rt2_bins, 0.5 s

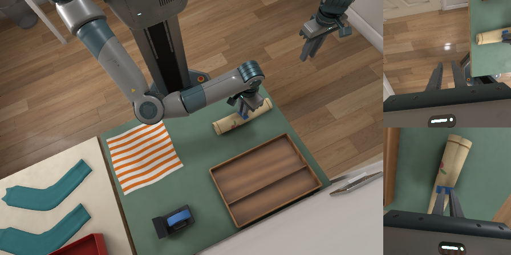R 495 168 809, 0 0 -100, -98 -20 0, 13. L 460 442 958, 0 0 -100, 0 -100 0, 26. Base. Camera 841 -117 1702, -39 6 -92, 41 91 -11

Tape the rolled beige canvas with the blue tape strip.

0 134 125 160 128 128 128 229 128 128 128 128 128 128 203 128 128 128
